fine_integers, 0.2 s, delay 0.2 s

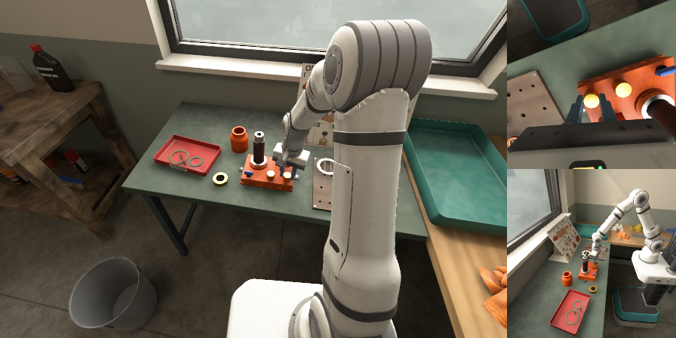R 529 73 56, 0 0 -100, 35 94 0, 29. Base. Camera 1 156 684, 65 5 -75, 8 -100 0
52859,7328,5633,5543,30881,-4,2868,0,0,0

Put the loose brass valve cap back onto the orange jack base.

52862,7328,5604,19287,24674,17,1705,-3,2,-2
